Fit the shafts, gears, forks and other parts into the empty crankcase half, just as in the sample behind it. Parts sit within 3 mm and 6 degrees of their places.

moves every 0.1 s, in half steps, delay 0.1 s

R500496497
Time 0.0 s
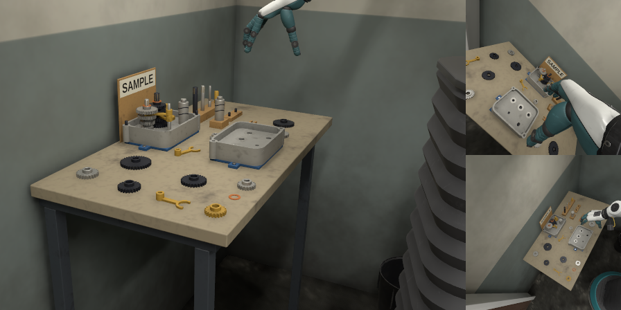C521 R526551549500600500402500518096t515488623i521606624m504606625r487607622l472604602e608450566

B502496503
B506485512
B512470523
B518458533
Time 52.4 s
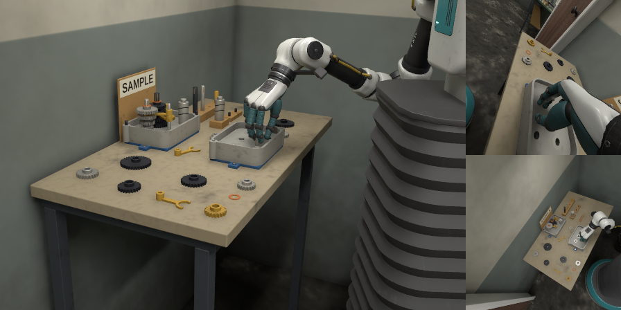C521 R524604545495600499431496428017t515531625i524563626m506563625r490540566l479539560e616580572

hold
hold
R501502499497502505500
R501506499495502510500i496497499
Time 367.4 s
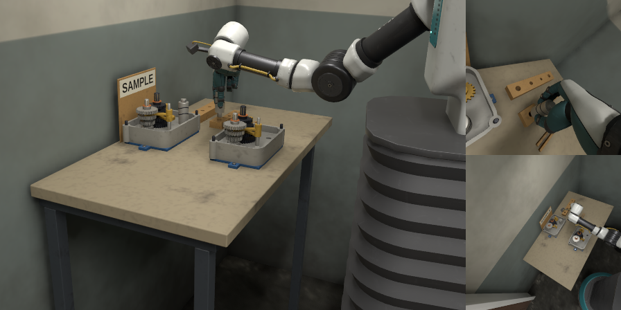C521 R494599604500600500486500599020t516529624i524564625m506564625r490542556l478542551e563562532

hold
R511474485499500501500
R525456470496500504500
R543450449493498507500
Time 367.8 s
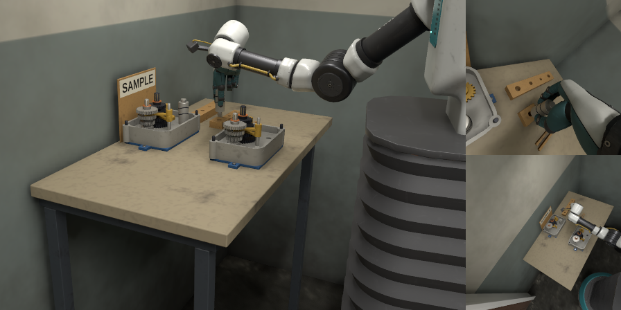C521 R495597602499600499486501599020t516529624i524564625m506564625r490542556l478542551e566564533

R558456430490496509500t501520494i499489497r500501499
R566466420487496509500
R567472419487496509500
R567476419485496510500
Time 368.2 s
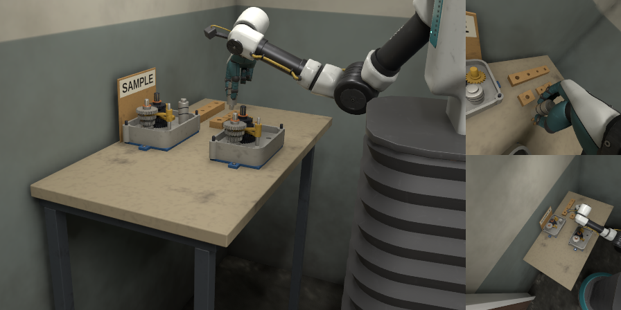C521 R505590590494600493484506599020t515529624i524564625m506564625r490543556l478542551e579570534

R566478420484496509500
R567482419484496509500
R566490418485496510500
R563512420487496509500
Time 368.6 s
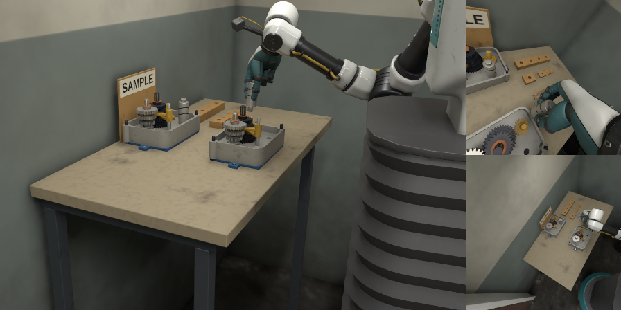C521 R520586572486597482480515597020t515529624i524563625m506564625r490543555l478542551e607571542

R557532428485498508500
R537546451488498505500
R517546474
R504530489
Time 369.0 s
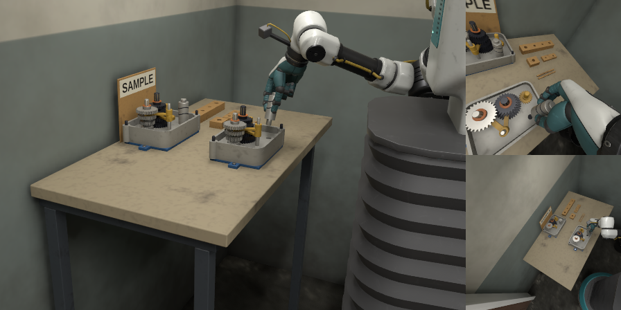C521 R530593559481595474478521595020t515529624i524563625m506564625r490543555l478542551e623568542

hold
R497498497
hold
hold
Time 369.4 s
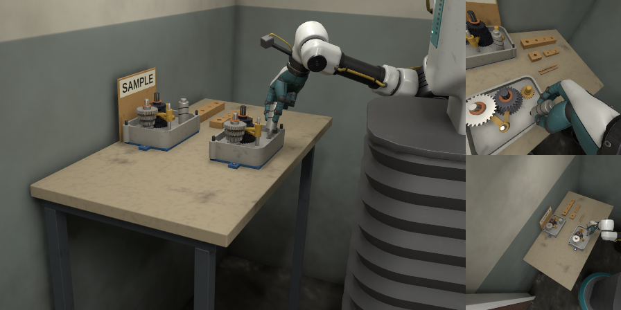C521 R530596559482595474478522595020t515529624i524563625m506564625r490543555l478542551e623570541

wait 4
R497494497
hold
R497496497
hold
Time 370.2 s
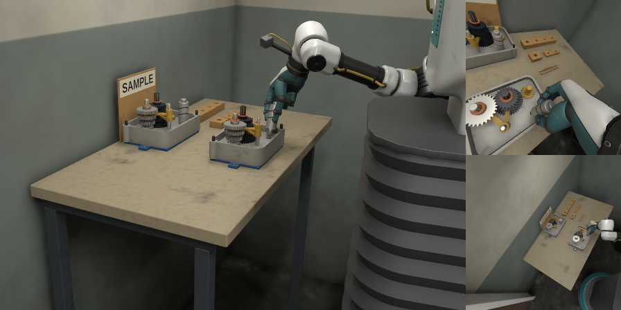C521 R530596559481595474477522595020t515529624i524563625m506564625r490543555l478542551e622570541

Rt503520494
hold
hold
hold
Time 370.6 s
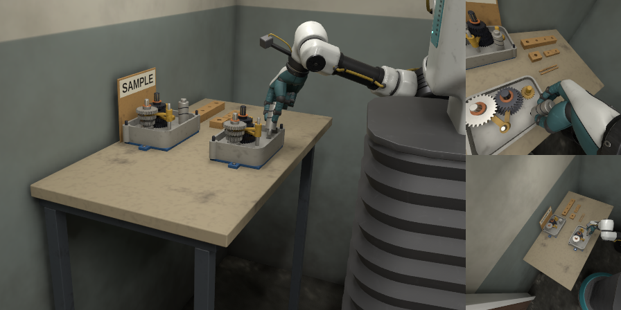C521 R530596559482595474478522595020t515529624i524563625m506564625r490543555l478542551e622570540

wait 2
R497502497
R497508497501500499500
R497508497
R499504499
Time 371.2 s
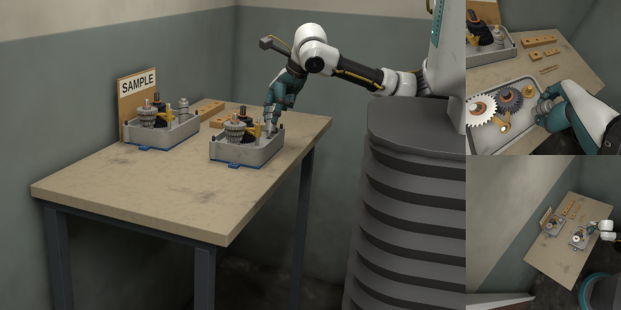C521 R530598559482595474478522595020t515529624i524563625m506564625r490543555l478542551e621572538

R499500499504500499500
R498498494509500495500
R494498490518500490500
R490496485525500483500
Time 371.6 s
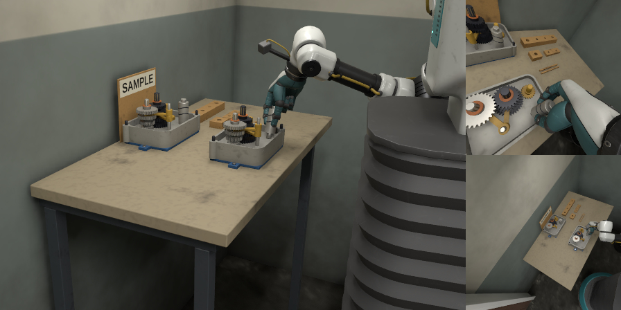C521 R530599559484596478478518596020t515529624i524563625m506564625r490543555l478542551e616578529

R488496481530500479500
R488498481530500479500
R492498485521500487500
hold
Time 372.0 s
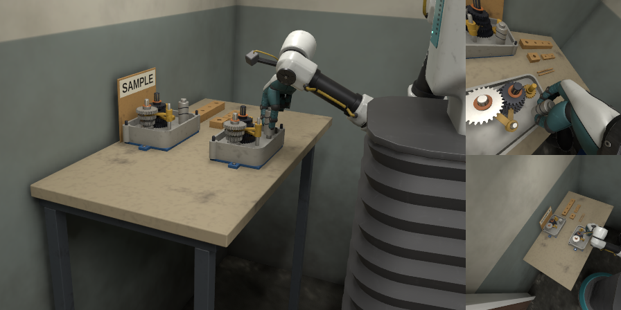C521 R528600556498600497479502598020t515529624i524563625m506564625r490543555l478542551e602587508

hold
hold
hold
hold
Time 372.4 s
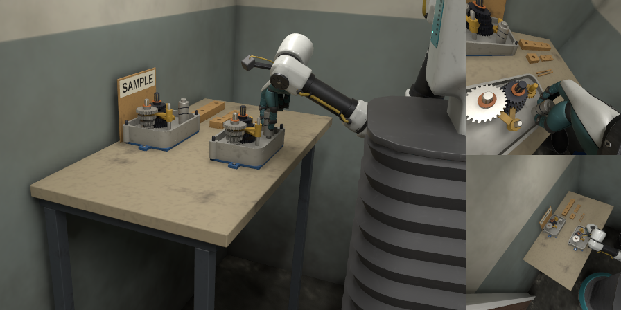C521 R528600556498600499479500598020t516529624i524563625m506564625r490543555l478542551e602587508

hold
Ri497489496
R503494497
hold
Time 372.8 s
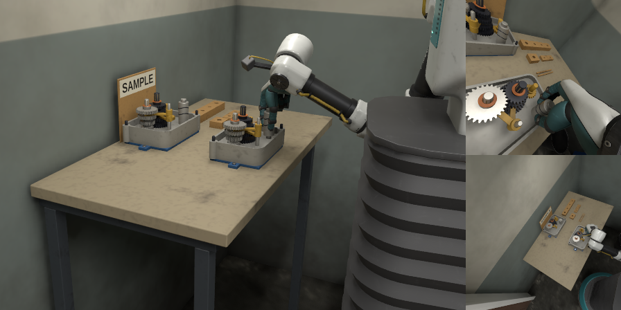C521 R528600556498600499479500598020t516529624i524563625m506564625r490543555l478542551e602587508

hold
hold
R499502496503500497500
R498510494504500496500
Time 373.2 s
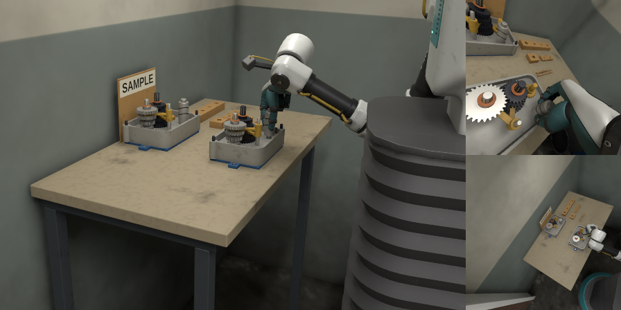C521 R528600556498600499479500598020t516529624i523564625m506564625r490543555l478542551e602587507

R499510496
R500506497
hold
hold
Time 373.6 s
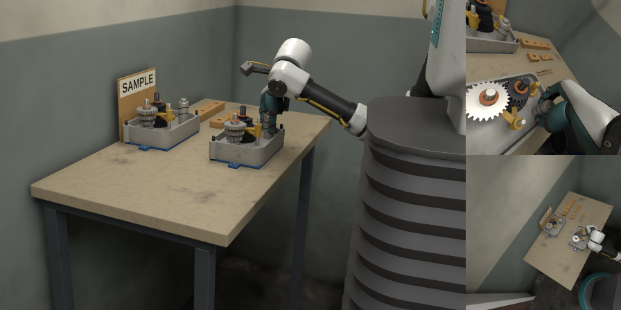C521 R528602556500600501479499598020t516529624i523564625m506564625r490543555l478542551e602587506

hold
R500498497t501510497i499494498m500495498
Rt500499500i500499500m500499500
Rt500498500i500502500m500502500
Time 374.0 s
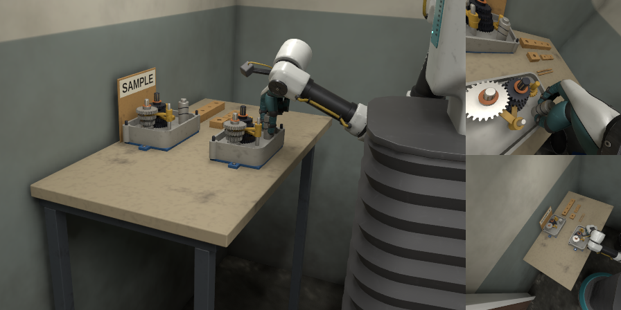C521 R528602556500600501479499598021t516528624i523564625m505564625r490543555l478542551e602587506

Rt500496500i500504500m500504500
Rt500493500i500507500m500507500r500499502l500499501
Ri500507500m501508500r500498506l501498505
R500496497t500497500i500504500m501505500r500499504l500499504
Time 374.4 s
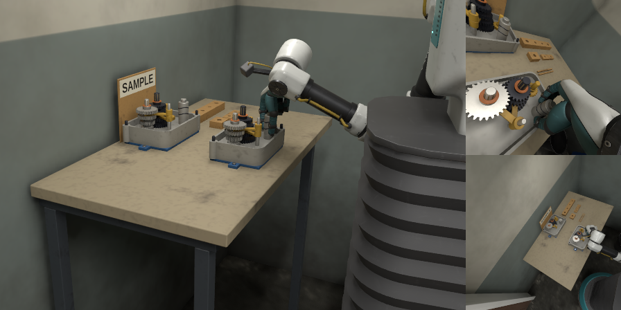C521 R528602555500600501479499598034t516522624i523571625m506571625r490542558l478541552e602587506

Rm501501500r500497504l501498504
Rt499500500r500499505l500499504
Rl501499504
hold
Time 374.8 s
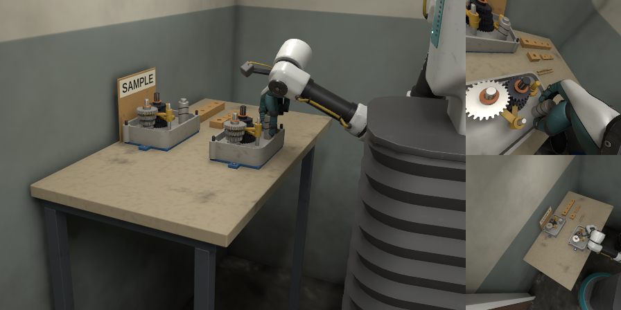C521 R528602555500600501479499598037t515521624i523572625m507572625r490540564l478539558e602587505

Rr500500502
Rl500500501
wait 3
R500498500
hold
hold
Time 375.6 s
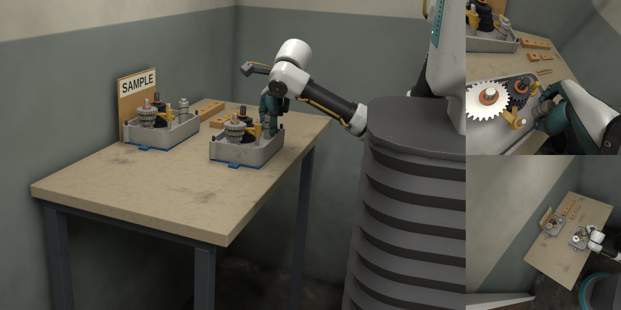C521 R528602556500600501479499598037t515521624i523572625m507572625r490540566l479539560e602587506

hold
R500472497
R501446499
R503422500500498500500
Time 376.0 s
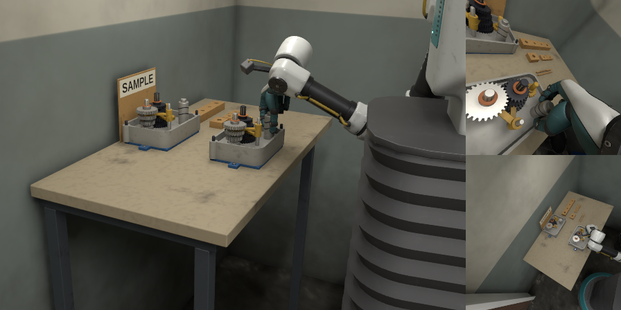C521 R528597556500600501479499598037t515521624i523572625m507572625r490540566l479539560e600587507

R508416503500494500500
R519424513500484500500
R531446520500474500500
R534466521499474499500
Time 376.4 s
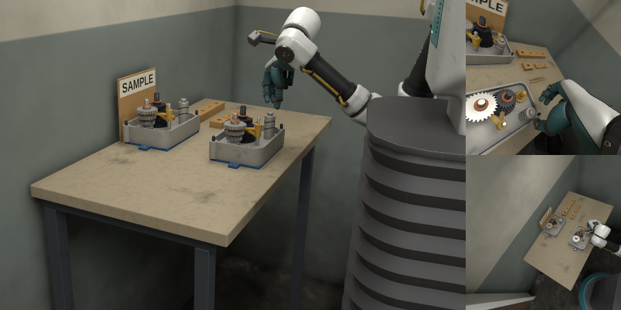C521 R532583559500600501469499595037t515521624i523572625m507572625r490540566l479539560e603583521

R528478513499480499500
R514488504
R501494499499496501500
hold
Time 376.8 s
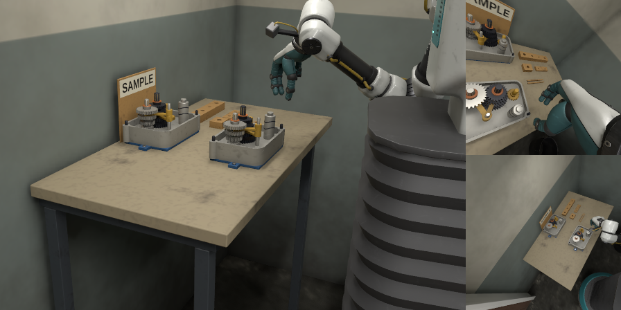C521 R536580561500600500460500592037t515521624i523572625m507572625r490540566l479539560e613576534

hold
hold
R500498497
hold
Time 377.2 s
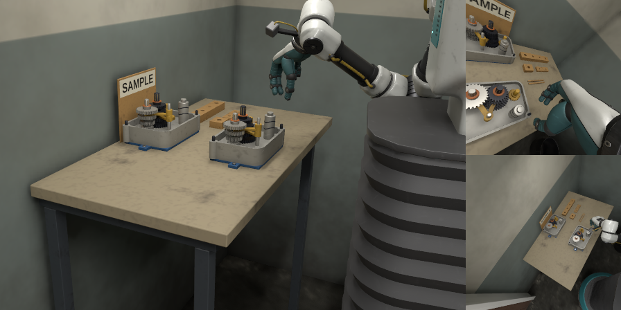C521 R535580561500600500460500592037t515521624i523572625m507572625r490540566l479539560e614575535

hold
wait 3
R496498496
hold
hold
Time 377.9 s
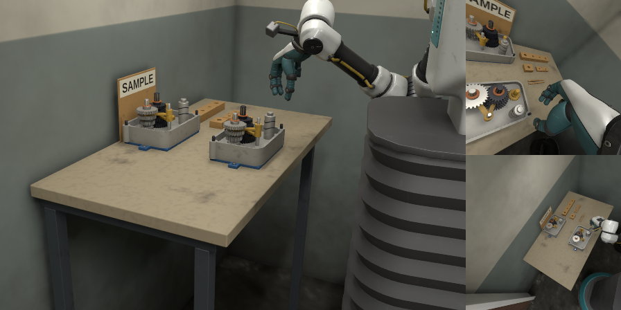C521 R535580561499600500460500592037t515521624i523572625m507572625r490540566l479539560e613576534

hold
hold
hold
hold
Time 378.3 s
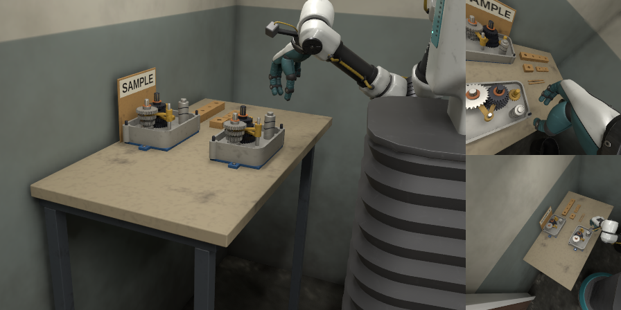C521 R535580561499600500460500592037t515521624i523572625m507572625r490540566l479539560e613576534

hold
hold
hold
hold
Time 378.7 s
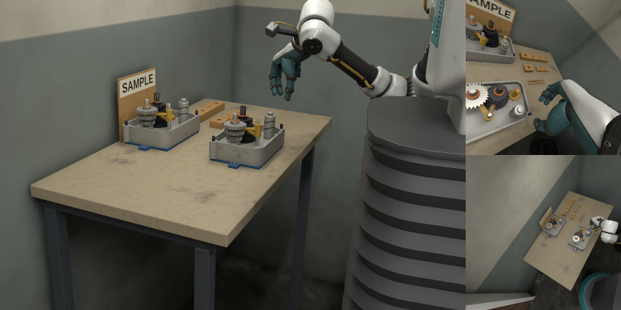C521 R535580561499600500460500592037t515521624i523572625m507572625r490540566l479539560e613576534

done
